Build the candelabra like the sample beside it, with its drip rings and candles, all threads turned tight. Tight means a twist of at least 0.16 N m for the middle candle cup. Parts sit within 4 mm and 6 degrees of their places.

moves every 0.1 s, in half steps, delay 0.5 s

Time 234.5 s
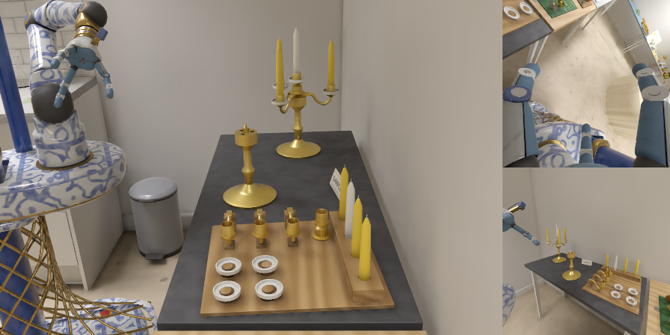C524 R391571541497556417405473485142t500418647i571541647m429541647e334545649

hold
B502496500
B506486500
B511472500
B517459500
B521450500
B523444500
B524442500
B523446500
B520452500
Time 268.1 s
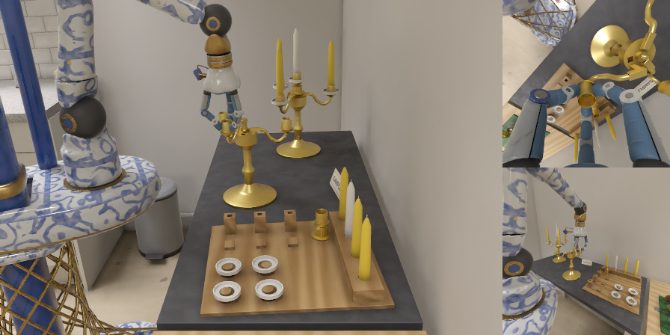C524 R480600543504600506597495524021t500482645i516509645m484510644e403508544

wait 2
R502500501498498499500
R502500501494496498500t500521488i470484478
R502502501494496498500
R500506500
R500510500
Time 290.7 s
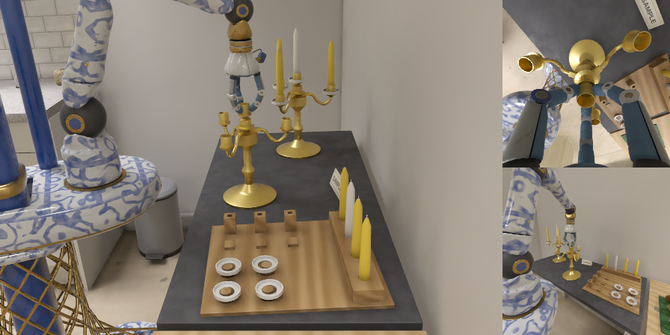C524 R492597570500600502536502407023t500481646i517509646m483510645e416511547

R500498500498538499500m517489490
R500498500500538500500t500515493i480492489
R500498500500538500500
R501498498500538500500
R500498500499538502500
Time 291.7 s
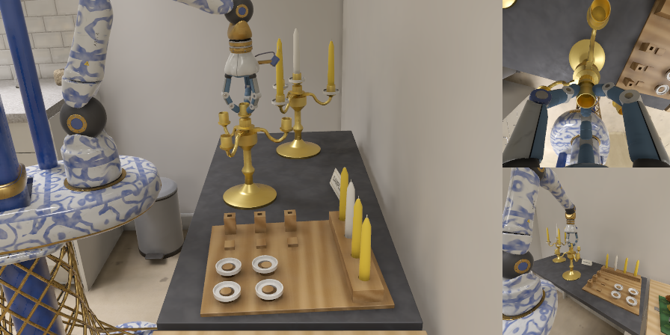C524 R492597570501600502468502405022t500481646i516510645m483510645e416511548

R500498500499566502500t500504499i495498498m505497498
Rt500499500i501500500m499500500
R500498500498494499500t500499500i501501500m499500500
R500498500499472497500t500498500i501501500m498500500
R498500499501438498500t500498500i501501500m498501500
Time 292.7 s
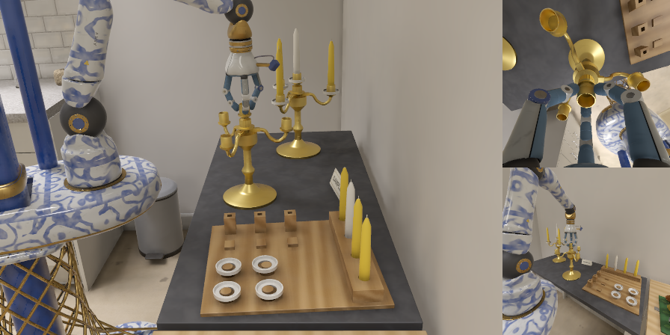C524 R492597570501600502423502436028t500478646i519511646m480510646e416511550

R501500498500384500500
R500500500500384500500i501501500
R500498500502384501500
R500498500502384501500
R500500500501384498500
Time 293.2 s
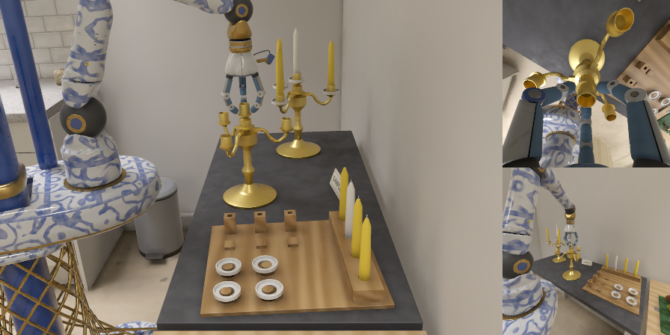C524 R492597570501600502513501401039t500472646i523513646m476513646e416511548

R500500500501384498500
R500498500501384498500
R500500500500384500500
R500500500500384500500
R500500500500382500500
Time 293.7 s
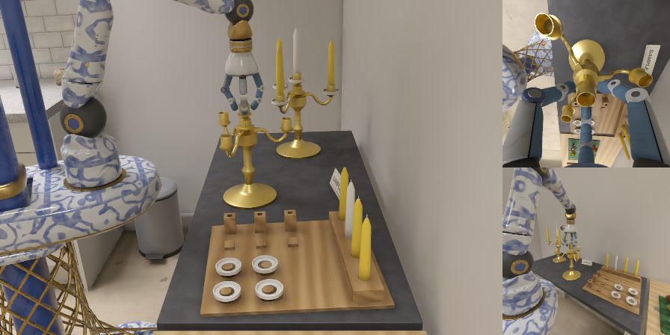C524 R492597570500600502592501461040t500472646i524514646m476514646e417512546

R500500500501384498500e504502484
R500500500501384498500
R500500500501386498500
R500500500500384500500
R500500500500384500500
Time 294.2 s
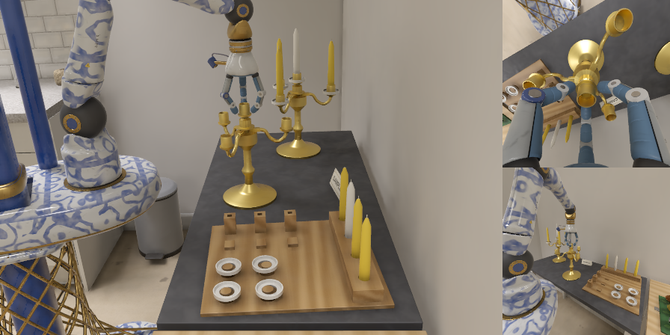C524 R492597570500600502580499560040t500472646i524514646m476514646e417512544

R500498500500384500500
R500498500501384498500
R500500500501382498500t500503500i498499500m501499500
R500500500501382498500t500504500i497498500m503498500e508506477
R500500500500384500500t500502499i497498499m503499499
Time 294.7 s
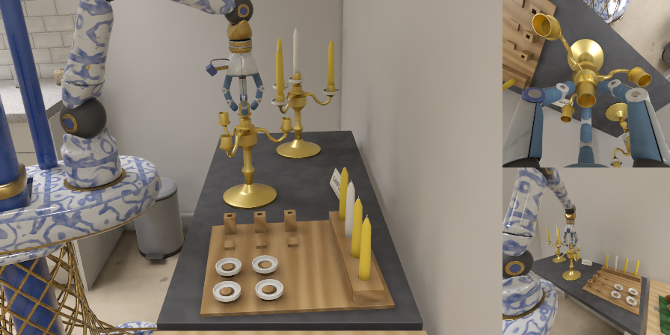C524 R492597570500600502488498599040t500472646i524514646m476514646e418512541

R500500500500384500500t500510496i487492495m513493495
R500500500501392498500t500501500i500500501m500501500
R500498500501430498500t500507498i493496497m507496497
R501498498500472500500t500506498i492494496m508496497
R500500500t500505498i494496497m507497498
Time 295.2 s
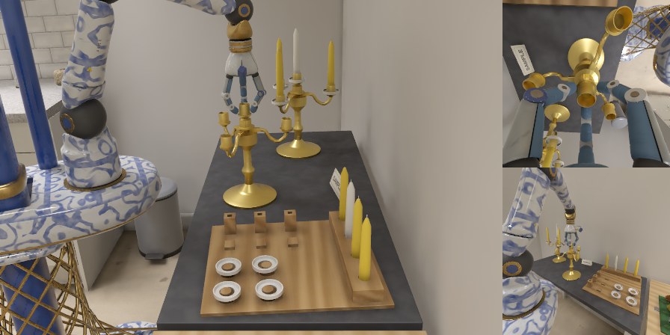C524 R492597570500600502408500539035t500475646i523513646m478513646e419513537

Rt500502499i497498499m504498499
Rt500503499i496497498m505498498
Rt500510496i488493494m513493494
R500498500501502498500t500517492i480488488m522488487
R500498500501510498500t500518491i478487487m523488486
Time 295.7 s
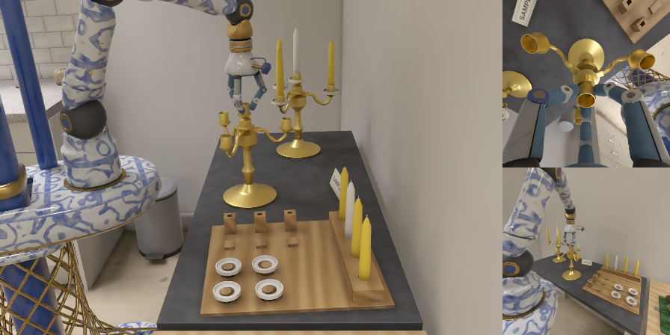C524 R492597570500600502402500478025t500480645i517510644m482510644e421514533

R500498500500524500500m523488486
R500498500502558501500t500518491i478487486m523487486
R500498500502594501500i477488485m523486485
R501498498499612502500i475488485m522485485
R501498498499616502500t500521488i472487482m525483482
R501498498499616502500t500522488i471486481m526482481
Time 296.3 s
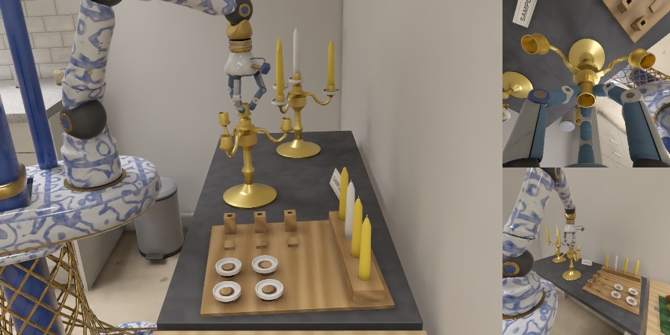C524 R492597570501600502402501481023t500481645i517510644m483510644e420514533

R500498500499616502500
R500498500501616503500
R500498500502618501500
R500498500499616502500
R500498500499618502500
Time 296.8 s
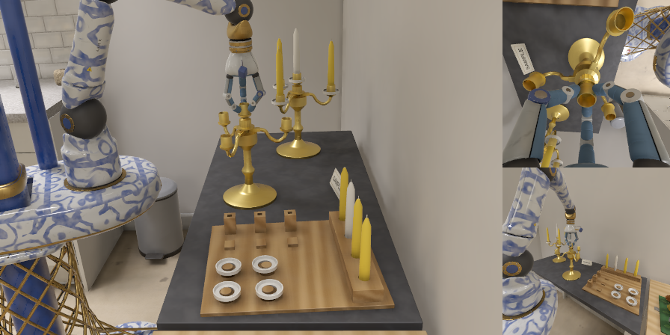C524 R492597570501600502417499556022t500482644i517509644m484511644e419513538

R500500500499618502500
R500498500499616502500
R500498500501616503500i471487481m525482481
R500498500502616501500
R500498500500616500500
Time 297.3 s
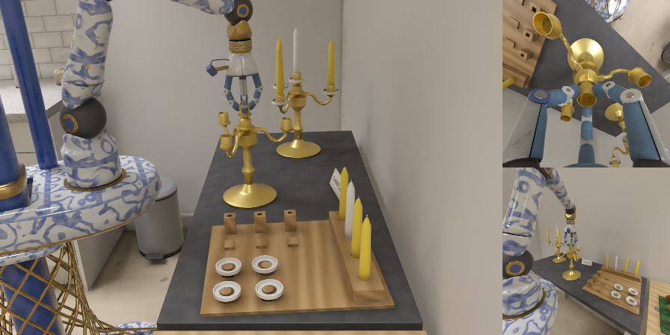C524 R492597570501600502507498600022t500482645i517509644m484510644e418512542

R500498500499612502500e499500502
R502498501499586502500
R502498501500558500500
R500498500500542500500
R500498500500538500500
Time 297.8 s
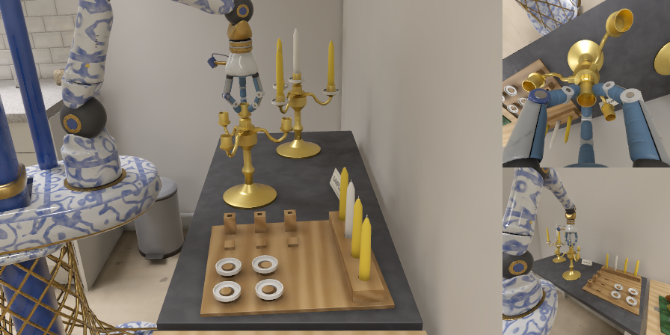C524 R492597570501600502590498544022t500482645i517509645m484510644e417512545

R500498500500538500500
R500498500500544500500
R501500498500570500500
R501500498500598500500
R501498498499612502500t500522487i471488481m525482480
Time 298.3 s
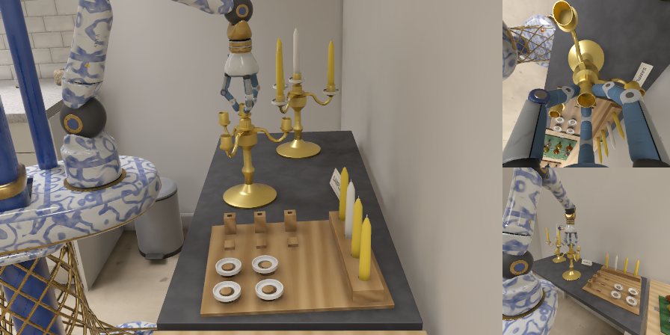C524 R492597570501600502597500475022t500481645i517509644m484509644e417512545

R501498498501616503500
R501500498499618502500
R500500500500616500500
R500498500499618502500
R501498498499618502500
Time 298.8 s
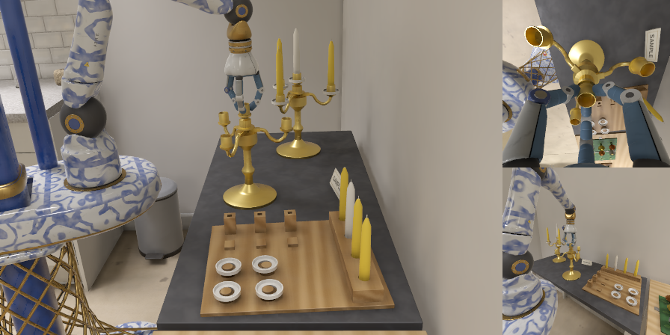C524 R492597570501600502569501428022t500481645i517509644m484509644e416511547

R501500498499618502500
R500498500500608500500t500517491i479490487m521486486
R500498500500570500500t500506498i493496497m508495497
Rt500499500i501500500m501500500
R500500500500492500500t500498500i501500500m499500500
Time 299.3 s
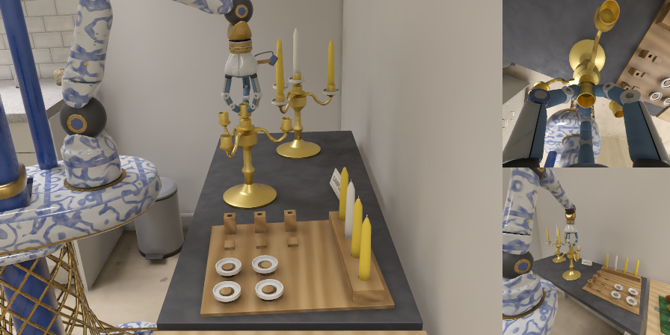C524 R492597570501600502472502404022t500481645i516510644m483509644e416511549

R500500500500472500500t500498500i501501500m499500500
R500500500500438500500t500498500i501501500m499501500
R500500500500404500500t500498500i502501500m499501500e504500489
R500500500501386498500m499502499
R501500498501386498500i502500500
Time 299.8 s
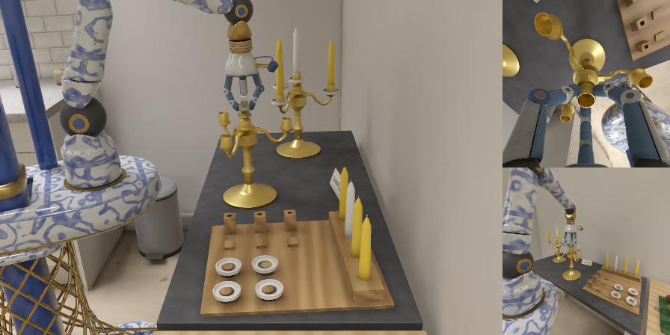C524 R492597570501600502415502447024t500480645i517511645m482510645e415511550

R500500500501384498500t500498500i502501500m499501500
R500500500501384498500t500497501i503501501m498502502
R500500500501384498500t500497501i503501501m497502502
R498498499501386498500t500497501i503501501
R500500500501386498500
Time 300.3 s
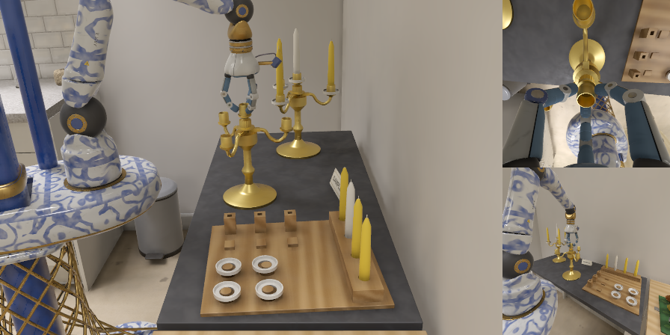C524 R492597570500600502462502407030t500477645i519512645m480511645e416511548

R500500500501384498500
R500500500498384499500m499501500
R500500500498384499500
R500500500501384498500e505502487
R500498500501384498500
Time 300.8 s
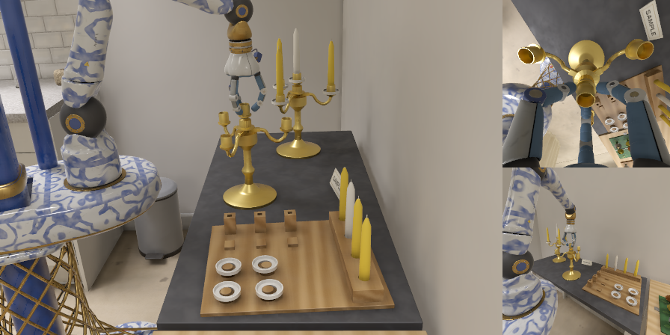C524 R492597570501600502561501421036t500474646i522513646m477513646e416511547

R501498498501384498500
R500500500500384500500
R500500500500384500500
R500500500501384498500
R500500500501386498500
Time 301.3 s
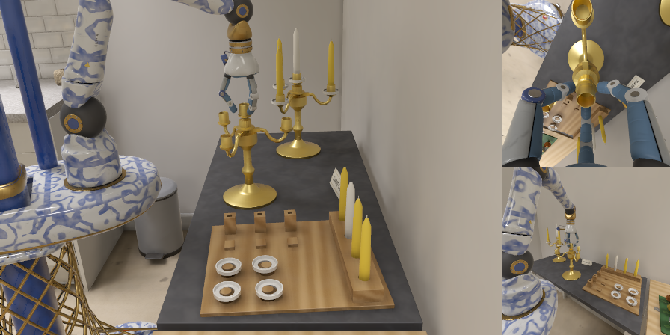C524 R492597570501600502599499513039t500473646i523514646m476514646e417512545

R500500500499386497500
R500500500499384497500e504502482
R499498502501384498500
R501498498501382498500
R500500500501384498500t500502500i499499500m502499500
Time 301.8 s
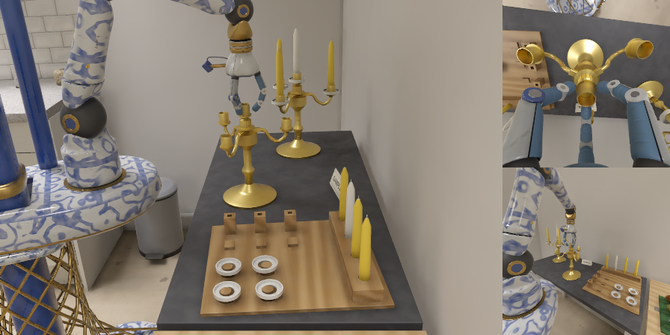C524 R492597570501600503538497592039t500473646i523514646m476514646e417512543

R500500500499386497500t500502499i497498499m503498499
R500500500499384497500t500511496i486492494m514492494
R500500500500384500500t500502501i498499501m502499501
R500500500500390500500t500507498i492495497m509495497e512508473
R500500500501430498500t500508497i489492494m512494494
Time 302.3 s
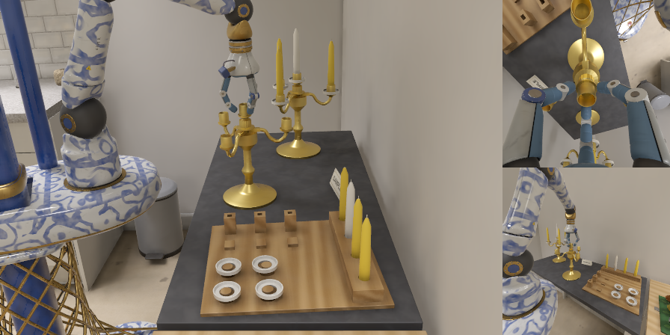C524 R492597570501600502439499580039t500473646i523514646m476514646e419512539

R500500500501474498500t500507497i490494495m510495495
Rt500505499i493495497m509497497
Rt500501501i497498500m504500500
Rt500502500i496496499m505499499
R500498500499500502500t500508496i488492494m513494494
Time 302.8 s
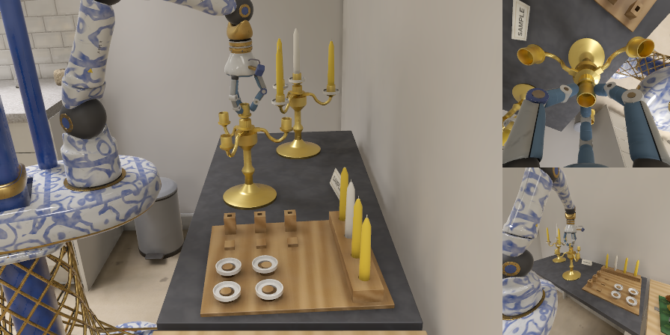C524 R492597570500600502401501490027t500478646i518511645m481510645e421514534

R500500500499502502500t500516492i480487488m521489488
R500500500499510502500
R500498500499524502500
R500498500499558502500t500516492i479487487m522489487
R501500498500594500500t500515493i480489488m520490488
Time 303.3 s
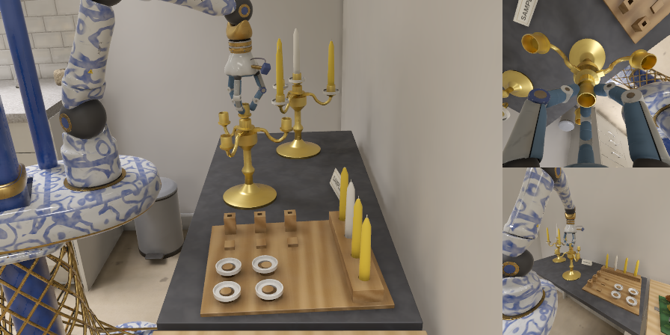C524 R492597570501600502402502478025t500480646i518511646m482510646e421514533

R501500498498614499500t500515492i478489487m520488487
R501498498497616501500t500518491i475488484m522486485
R500498500499616502500t500520489i472486482m525484482
R498498499499616502500t500521488i471485480m526483481
R498498499499616502500
